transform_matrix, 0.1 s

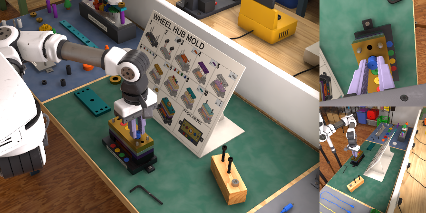R 579 39 988, 1 0 -100, -100 1 -1, 17. Base. Camera 56 -748 1861, 47 61 -64, 79 -61 0
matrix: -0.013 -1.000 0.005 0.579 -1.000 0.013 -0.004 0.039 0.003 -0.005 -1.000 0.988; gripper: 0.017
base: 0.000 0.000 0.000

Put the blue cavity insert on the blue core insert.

matrix: -0.013 -1.000 0.005 0.579 -1.000 0.013 -0.004 0.039 0.004 -0.005 -1.000 0.985; gripper: 0.000
